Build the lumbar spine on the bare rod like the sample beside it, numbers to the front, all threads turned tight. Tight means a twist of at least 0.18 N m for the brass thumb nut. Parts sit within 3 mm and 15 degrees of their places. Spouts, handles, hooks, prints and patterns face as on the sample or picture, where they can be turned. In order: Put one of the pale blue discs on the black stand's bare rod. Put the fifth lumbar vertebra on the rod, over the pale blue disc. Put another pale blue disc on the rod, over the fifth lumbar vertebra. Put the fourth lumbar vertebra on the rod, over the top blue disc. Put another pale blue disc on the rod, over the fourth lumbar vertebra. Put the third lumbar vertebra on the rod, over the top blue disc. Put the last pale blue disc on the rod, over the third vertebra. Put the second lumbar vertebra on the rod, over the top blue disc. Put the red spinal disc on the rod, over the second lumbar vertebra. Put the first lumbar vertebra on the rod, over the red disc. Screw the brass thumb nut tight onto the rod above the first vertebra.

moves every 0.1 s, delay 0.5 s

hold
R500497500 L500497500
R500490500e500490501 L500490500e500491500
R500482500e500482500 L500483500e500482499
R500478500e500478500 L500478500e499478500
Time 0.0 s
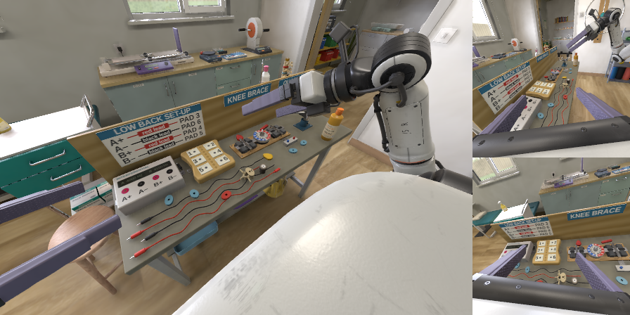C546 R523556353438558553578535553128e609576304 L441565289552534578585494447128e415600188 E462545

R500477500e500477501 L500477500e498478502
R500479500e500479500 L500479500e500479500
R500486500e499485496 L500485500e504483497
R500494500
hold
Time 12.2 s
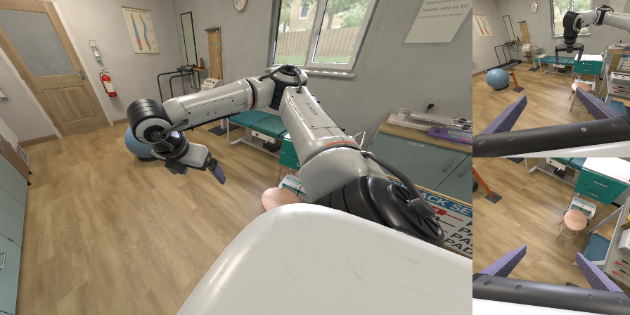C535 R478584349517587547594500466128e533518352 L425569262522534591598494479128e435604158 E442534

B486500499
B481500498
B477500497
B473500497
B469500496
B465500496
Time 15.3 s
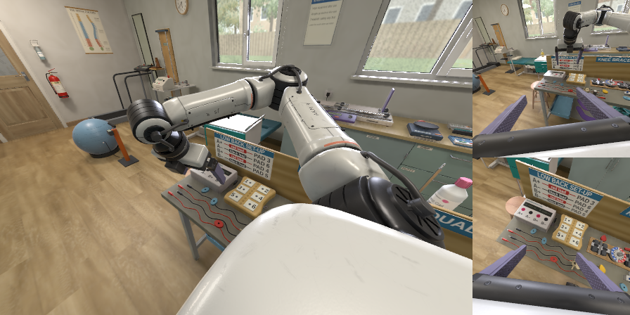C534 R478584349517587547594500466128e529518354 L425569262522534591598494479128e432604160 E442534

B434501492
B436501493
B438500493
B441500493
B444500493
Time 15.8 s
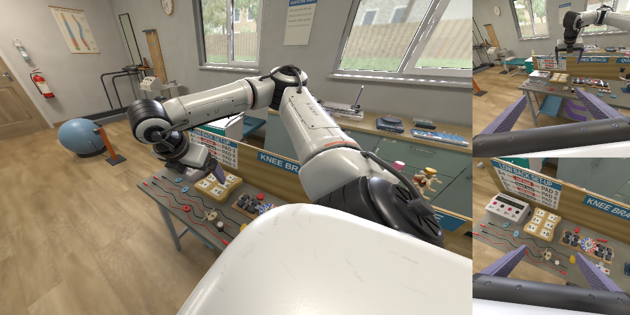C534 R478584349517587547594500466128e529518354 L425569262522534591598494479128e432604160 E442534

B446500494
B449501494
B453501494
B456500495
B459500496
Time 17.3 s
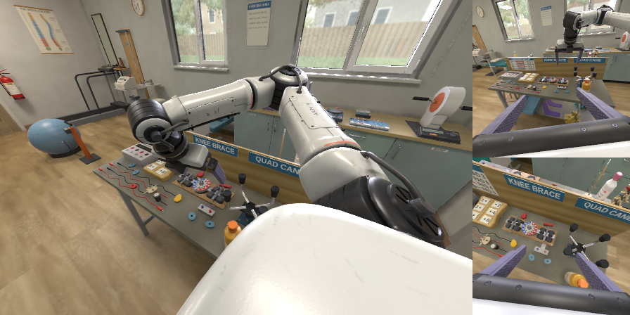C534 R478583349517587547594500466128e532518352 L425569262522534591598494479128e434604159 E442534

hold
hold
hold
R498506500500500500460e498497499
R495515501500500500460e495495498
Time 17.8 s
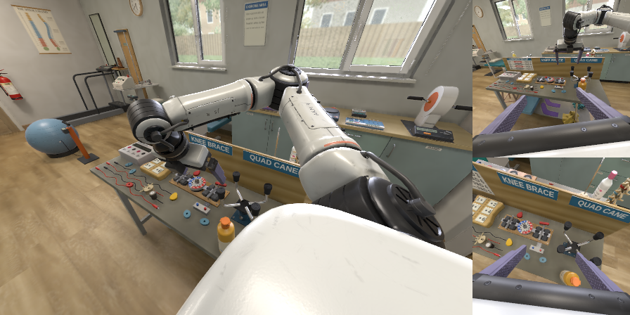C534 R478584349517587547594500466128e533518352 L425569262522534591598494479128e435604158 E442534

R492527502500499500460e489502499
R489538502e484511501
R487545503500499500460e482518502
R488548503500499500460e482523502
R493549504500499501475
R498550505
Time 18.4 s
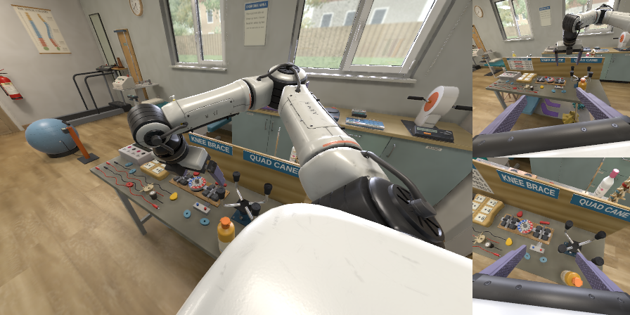C534 R477587350517587547594500466128e532517351 L425569262522534591598494479128e435604158 E442534

R501551504
R501550503
R501544501
R500537500
R500526500
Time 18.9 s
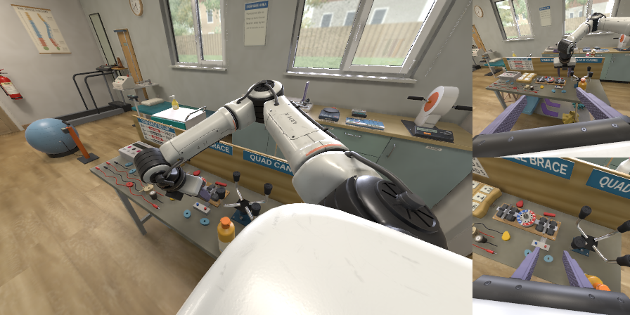C534 R471611351517586548595499467059e522527352 L425569262522535591598494479128e435604158 E442534

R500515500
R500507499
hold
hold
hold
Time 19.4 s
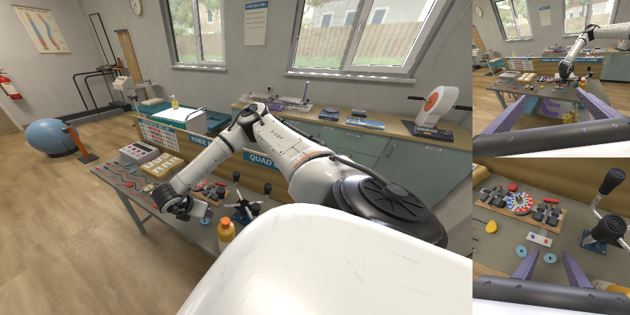C535 R472637353517586548595500468059e517540352 L425569262522535591598494479128e435604158 E442534

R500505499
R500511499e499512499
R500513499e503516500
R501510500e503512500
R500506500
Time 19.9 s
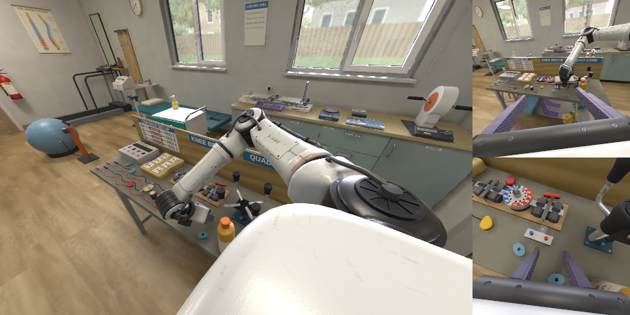C534 R472641353516587548595500468059e516543351 L425569262522535591598494479128e435604158 E442534

hold
hold
R500500500500499500475
hold
R500500500500500500500
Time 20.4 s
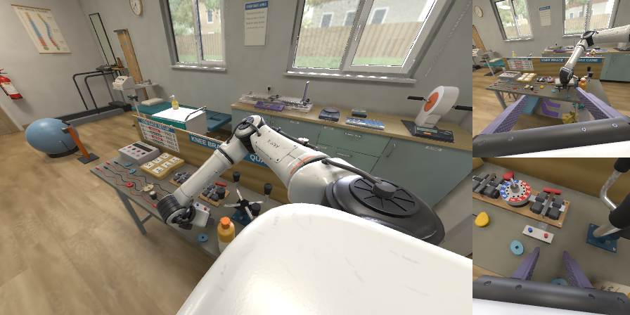C535 R472646352516587547595500468059e516548351 L425569262522535591598494479128e435604158 E442534

hold
hold
hold
hold
hold
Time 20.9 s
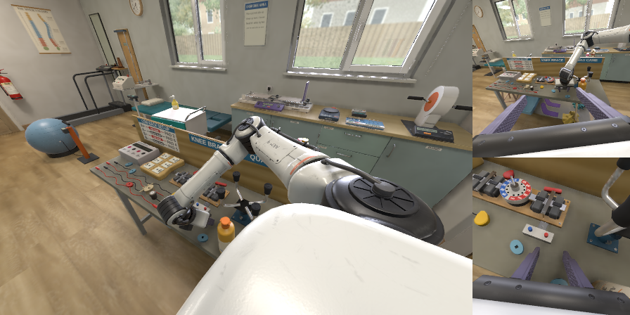C534 R472647352516587548595500469059e516548351 L425569262522534591598494479128e435604158 E442534

R500492500
R500483500500500500525
R500469500
R500458498501499499500
R499459492503497499500
R497467487505496498500e490483497
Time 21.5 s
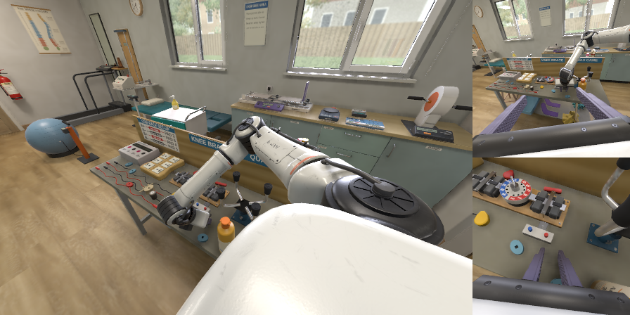C535 R472646352516587548595500468034e516548351 L425569262522534591598494479128e435604158 E442534

R497480488506496498500e485491495
R497491491505497499500e488498496
R499498496502498499500e494499498
hold
hold
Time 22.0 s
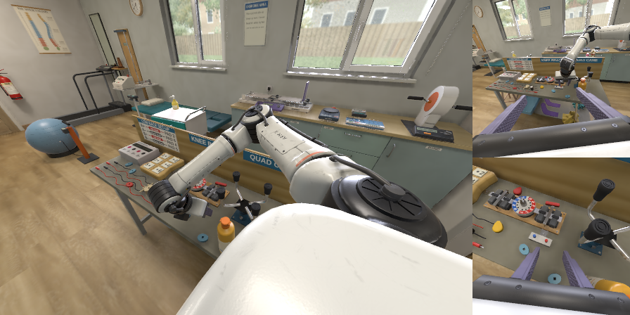C534 R471628350515585551596501471059e520541352 L425569262522534591598494479128e435604158 E442534

hold
hold
hold
B496500502
B487500506
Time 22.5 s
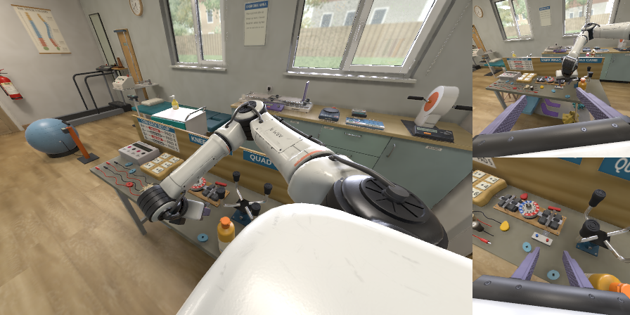C534 R470623347514582556597500476059e515537351 L425569262522535591598494479128e435604158 E442534

B479500509
B480500508
hold
hold
hold
hold
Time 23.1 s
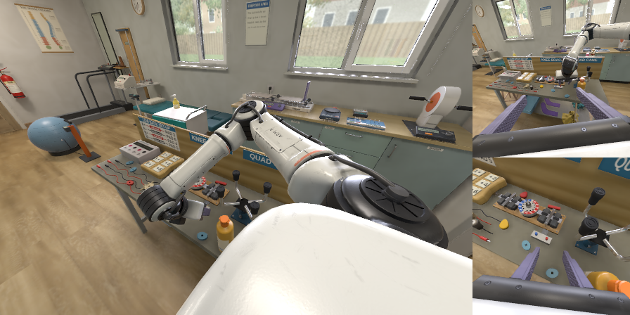C535 R471624346514582555597500475059e515537351 L425569261522535591598494479128e434603159 E442534

R501499499
hold
hold
hold
R499495496502499500500
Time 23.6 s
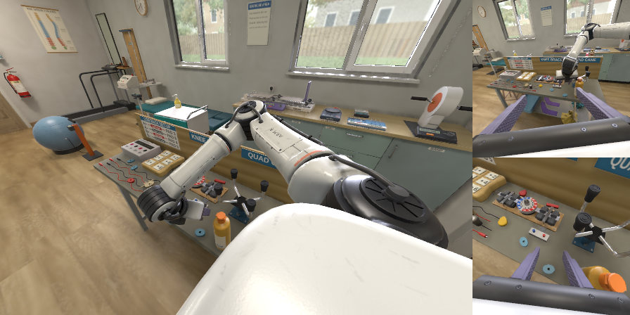C535 R470624347514582556597500476059e515537351 L425569262522535591598494479128e435603158 E442534

R497492492503497499500
R495493488505496499500
R496500486506496499500
R499518490504497499500
R501535496502498499500
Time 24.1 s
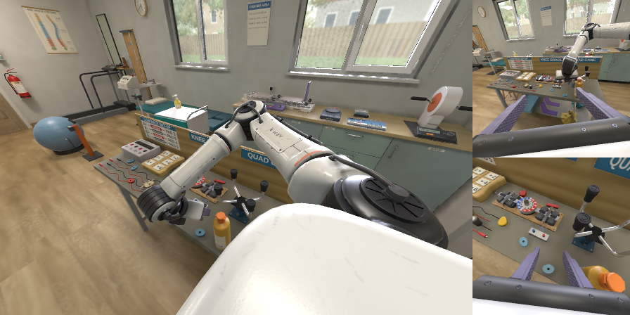C534 R470623346514582556597500476059e515537351 L425569262522534591598494479128e435604158 E442534

R501539499
R500534500
R500524500e494510496
R500514500e497505498
R499505500e500502500
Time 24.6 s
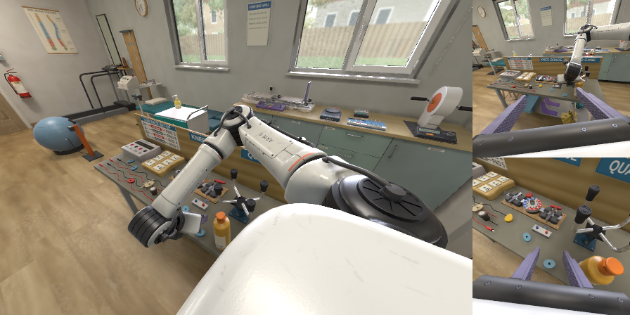C534 R469627341511577563598500482059e507540348 L425569262522534591598494479128e435604159 E442534

R500502500
hold
hold
hold
R500505500
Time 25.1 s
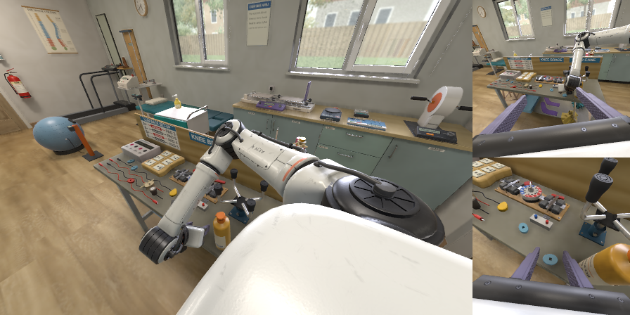C534 R469640341511576564598500482059e503548345 L425569262522535591598494479128e435603158 E442534

R500511500
R501512499
R500510499
R500506500
Re504506501
hold
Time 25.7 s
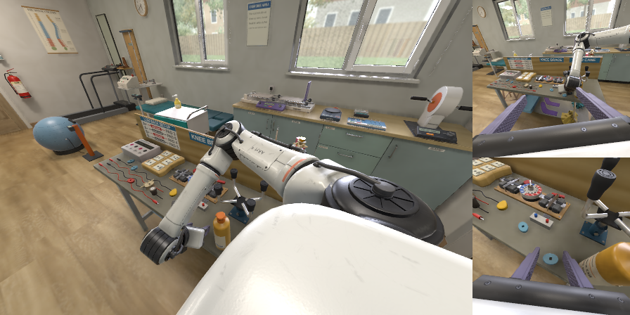C534 R469642341511576564598500482059e503549345 L425569262522534591598494479128e434603158 E442534

R500500500
hold
R500500500500499500475
hold
hold
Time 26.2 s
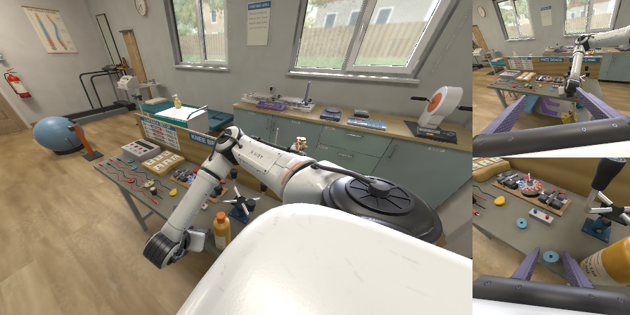C534 R469646340511576563598500482059e503553344 L425569262522535591598494479128e435604158 E442534

hold
hold
hold
hold
R500501500500500500504
hold
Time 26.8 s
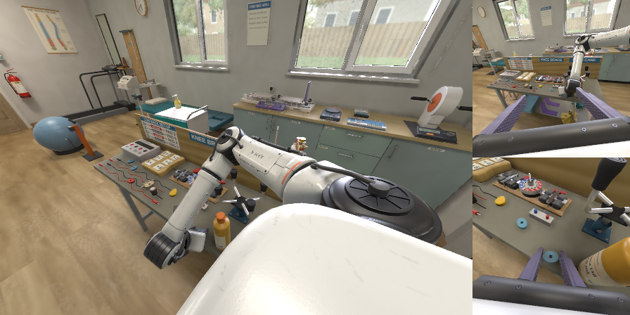C534 R469646340511576564599500483042e503553345 L425569262522534591598494479128e435604158 E442534

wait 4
R500493500
R500483500
R502468503500502500500
R504456505
R506449508500503500500e516469510
R508448510500504499500e517468508
R510448513500504499500
R512449515501504500500
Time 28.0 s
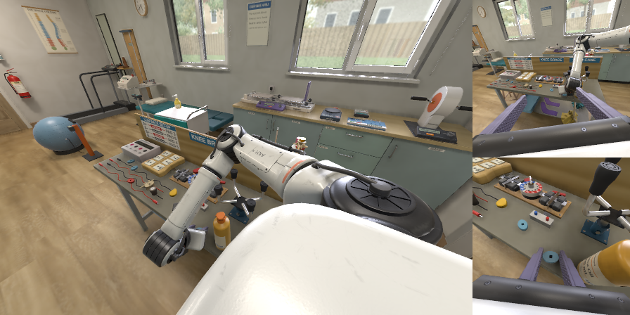C535 R469642341510576564599500483041e504551345 L425569262522534591598494479128e435604158 E442534

R516453519501504500500
R520456524500504499500e536474505
R525462530500505499500e541475503
R529468534501505499500e544486502
R531475536501504499500
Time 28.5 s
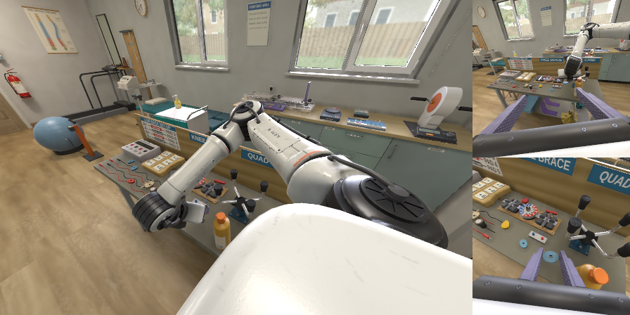C534 R473616345514577562598500478041e515536351 L425570262522534591598494479128e435604158 E442534

R532479538501504500500
R534482539501504500500
R535483540501504500500
R535485540501504500500
R535487540501504499500
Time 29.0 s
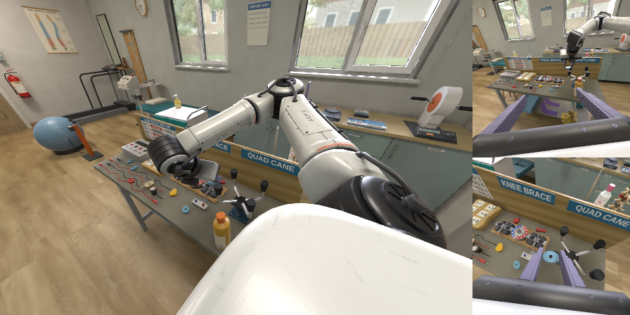C534 R485592360519577561595500470041e537524354 L425569262522534591598494479128e435604158 E442534

R535487540501504499500
R535487540501504500500
R535489540501503500500
R535489540501503500500
R535489541501504500500
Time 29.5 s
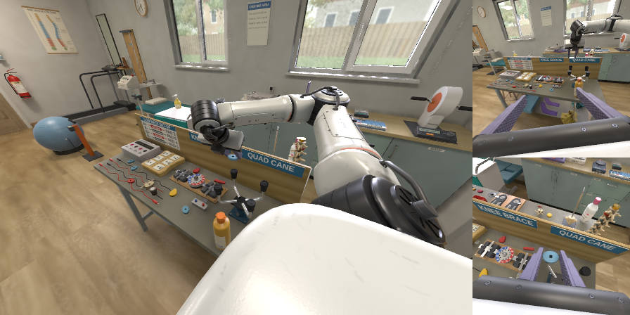C534 R504582381523577559593500463041e563531351 L425569262522534591598494479128e435604158 E442534

R535490541501504499500
R535491540501503499500
R536491540501503500500
R536492541501503500500
R534494541501503500500
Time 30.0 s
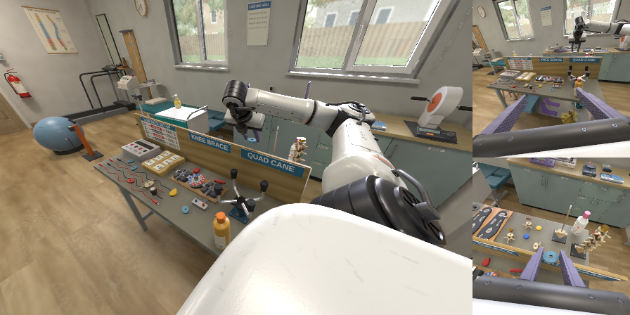C535 R524576404527577557590500457041e577539346 L425569262522534591598494479128e435604158 E442534

R531498537501503499500
R526502531502503499500
R514507519
R504510507501500500500
R499507502
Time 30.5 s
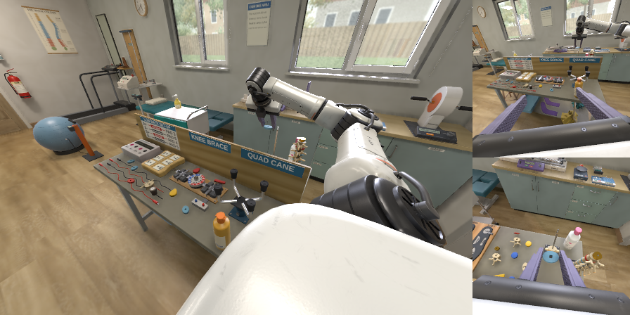C534 R545571426532577555587500450041e580540345 L425569262522534591598494479128e435604158 E442534

hold
hold
hold
hold
hold
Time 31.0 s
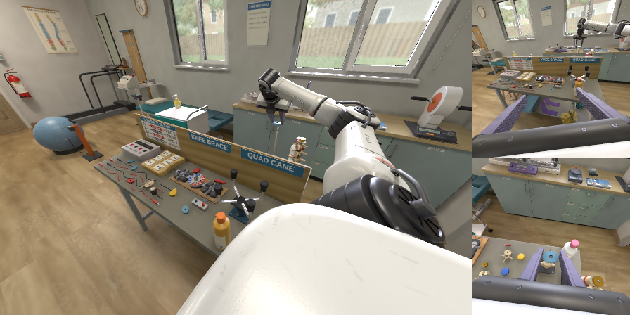C535 R557573439534577554585500447041e578540345 L425569262522534591598494479128e435604158 E442534

R503501504
R506501509
R507502512
R507503513
R506504510
R505506507
R503507504
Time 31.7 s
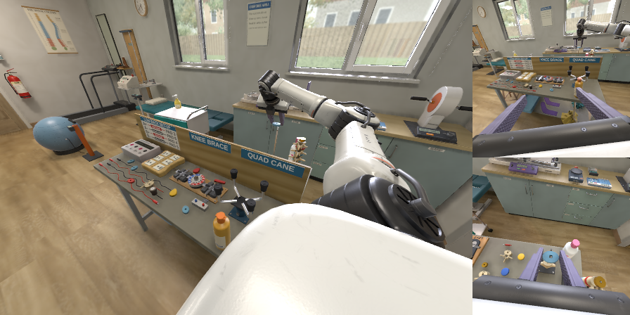C534 R557574440534577554585500447041e578539346 L425569262522534591598494479128e435604158 E442534

R501508501
R500510499
R500513500
R500514500
R500516500
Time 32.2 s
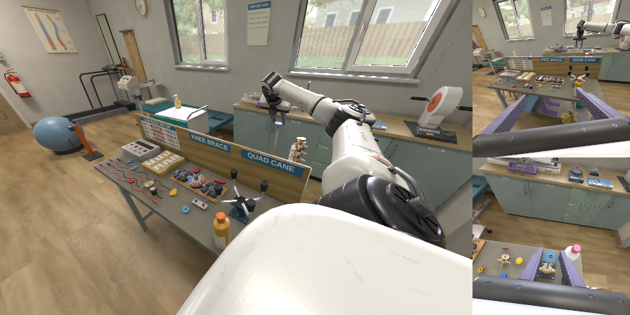C534 R560576446534577554585500447041e576538347 L425569262522534591598494479128e435604158 E442534

R500522500
R500528500
R500533500
R500537499
R500539499
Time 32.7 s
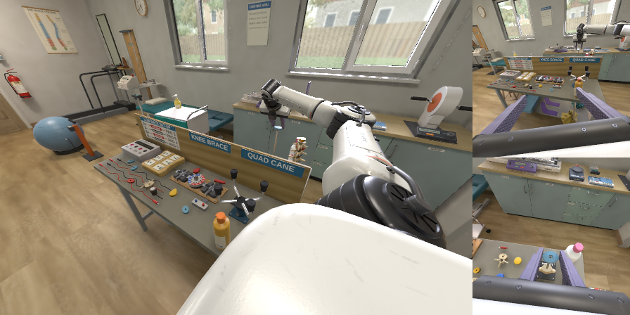C535 R561582446534577554585500447041e577539346 L425569262522535591598494479128e435604158 E442534

R500540500
R500540500
R500538500
R499534500
R500529500
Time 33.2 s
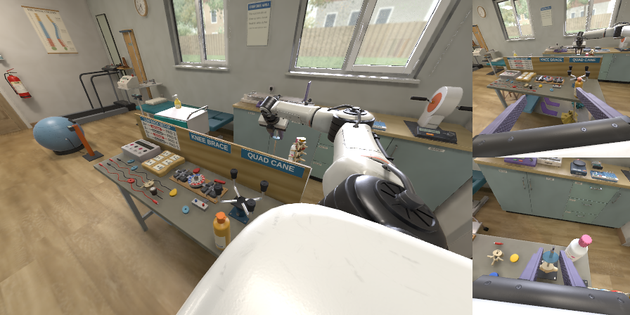C534 R561599446535576555585500447041e577541346 L425569262522534591598494479128e435604158 E442534

R500521499
R500512499
R500505500
R500501500500500500513
hold
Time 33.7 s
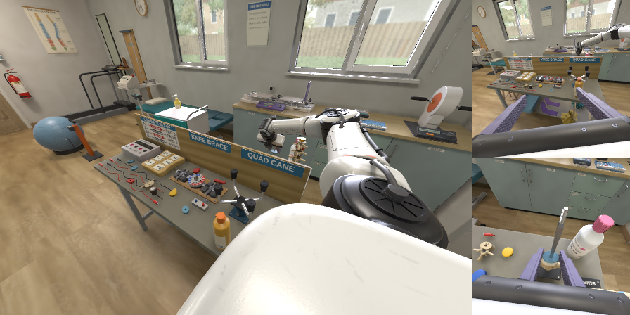C535 R561620446534576555585500447041e572542348 L425569262522535591598494479128e435604158 E442534

R500500500
hold
hold
hold
hold
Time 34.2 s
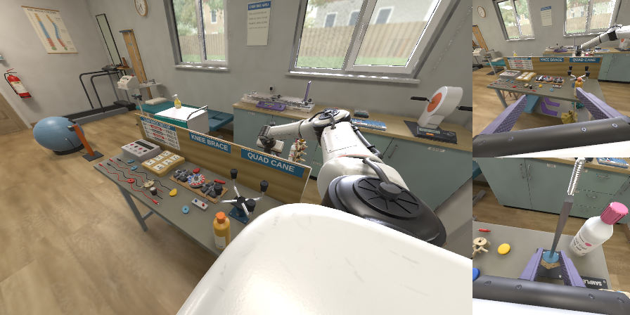C534 R561627446534576555585500447041e569543350 L425569262522535591598494479128e435604158 E442534

hold
R499493498
R497484496
R491473492
R484464488499499501500
R478461484
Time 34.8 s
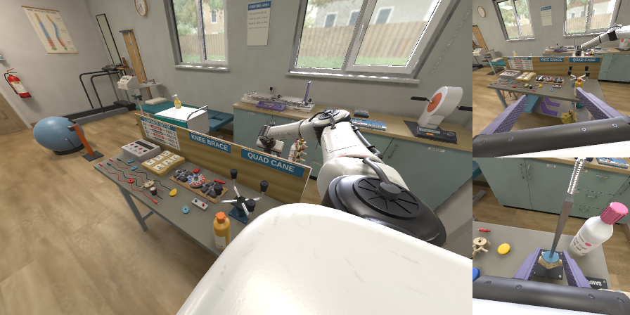C534 R561627446534576555585500447054e569543350 L425569262522534591598494479128e435604158 E442534

R472462481499499500520
R468464478498499501500
R468466475
R469468472498499501500
R468470471497499501500
